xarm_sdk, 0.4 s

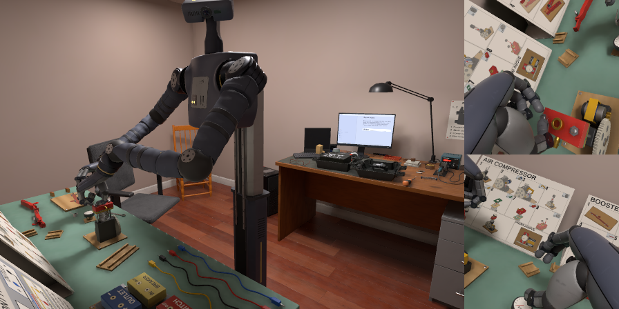R 498 -280 983, 29 51 -81, 83 29 47, 46, tips 15 16 124, 24 77 126, 7 77 126, -10 40 66, -21 39 60. L 517 -48 989, -1 0 -100, -87 49 0, 2, tips 17 -34 106, 19 -59 108, 6 -43 74, -9 -40 66, -21 -39 59. Base. Camera 637 978 1383, -54 -81 -23, -83 56 -2
right.set_servo_cartesian([498.2, -279.7, 983.1, 149.7, -19.9, 120.4])
right.set_gripper_position(408)
right.move_thumb(15.2, 16.1, 124.5)
right.move_index(24.0, 77.2, 125.7)
right.move_middle(6.6, 77.1, 125.5)
right.move_ring(-9.7, 39.8, 66.1)
right.move_little(-21.2, 38.8, 59.6)
left.set_servo_cartesian([517.1, -48.2, 989.0, 179.7, -0.3, -119.2])
left.set_gripper_position(20)
left.move_thumb(17.3, -33.8, 106.5)
left.move_index(18.6, -59.1, 108.2)
left.move_middle(6.2, -43.0, 74.1)
left.move_ring(-9.5, -40.3, 65.9)
left.move_little(-21.1, -39.4, 59.3)
base.move(0.0, 0.0, 0.0)

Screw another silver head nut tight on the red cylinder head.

right.set_servo_cartesian([498.2, -280.4, 982.8, 149.7, -19.9, 120.5])
right.set_gripper_position(410)
right.move_thumb(15.1, 16.2, 124.5)
right.move_index(24.0, 77.0, 125.7)
right.move_middle(6.6, 77.9, 125.4)
right.move_ring(-9.8, 39.8, 66.1)
right.move_little(-21.0, 38.8, 59.6)
left.set_servo_cartesian([517.4, -48.0, 987.9, 180.1, 0.4, -105.2])
left.set_gripper_position(9)
left.move_thumb(17.1, -31.8, 106.7)
left.move_index(18.8, -52.7, 108.2)
left.move_middle(6.1, -43.1, 73.8)
left.move_ring(-9.5, -40.3, 65.7)
left.move_little(-21.4, -39.9, 58.7)
base.move(0.1, 0.0, 0.0)
